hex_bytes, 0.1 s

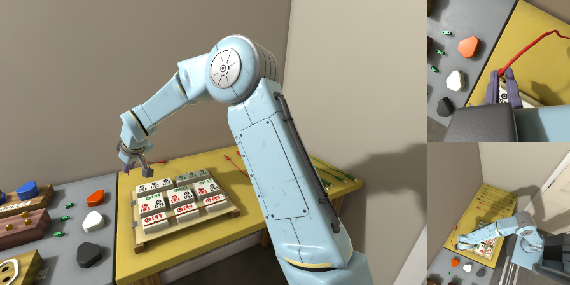R -296 326 548, -46 85 24, 46 0 89, 10. Camera 426, -2 41 91, 100 4 0

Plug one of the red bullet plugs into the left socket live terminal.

72577777980E81B7EFFFF
